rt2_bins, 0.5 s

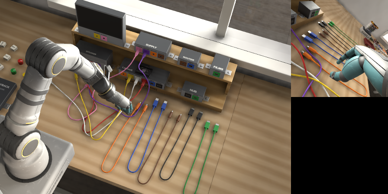R 407 -178 862, 11 -2 -99, -14 -99 0, 16, tips 13 19 104, 13 59 105, 5 37 62. Base. Camera -333 -520 2160, 53 19 -83, 39 -92 4

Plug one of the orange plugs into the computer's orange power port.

0 198 132 154 128 128 141 234 128 132 127 128 123 126 128 128 128 128 128 128
